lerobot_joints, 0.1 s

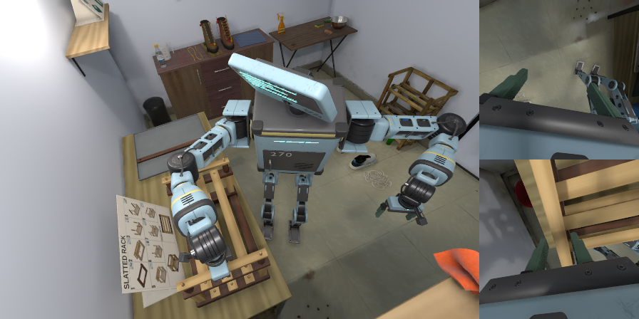R joints 118 29 -91 67 97 -99 101, 591 -226 331, 1 0 -100, -89 -46 -1, 42. L joints 116 101 -116 135 -103 80 -145, 261 435 136, 0 0 -100, 0 -100 0, 110. Torso joints 481. Base. Camera 753 -74 1084, -62 -16 -77, -14 99 -9
{"right_j1.pos": 118.2, "right_j2.pos": 29.2, "right_j3.pos": -90.7, "right_j4.pos": 66.5, "right_j5.pos": 97.2, "right_j6.pos": -98.5, "right_j7.pos": 100.7, "right_grip.pos": 38, "left_j1.pos": 116.2, "left_j2.pos": 101.5, "left_j3.pos": -115.9, "left_j4.pos": 134.7, "left_j5.pos": -102.5, "left_j6.pos": 80.1, "left_j7.pos": -145.3, "left_grip.pos": 100, "t1.pos": 481.4, "forward.pos": 0.0, "left.pos": 0.0, "turn_left.pos": 0.0}

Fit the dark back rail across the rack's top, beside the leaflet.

{"right_j1.pos": 120.0, "right_j2.pos": 28.1, "right_j3.pos": -89.7, "right_j4.pos": 64.3, "right_j5.pos": 97.8, "right_j6.pos": -101.1, "right_j7.pos": 99.9, "right_grip.pos": 38, "left_j1.pos": 116.2, "left_j2.pos": 101.4, "left_j3.pos": -116.0, "left_j4.pos": 134.6, "left_j5.pos": -102.6, "left_j6.pos": 80.0, "left_j7.pos": -145.3, "left_grip.pos": 100, "t1.pos": 481.4, "forward.pos": -0.1, "left.pos": -0.1, "turn_left.pos": 0.0}
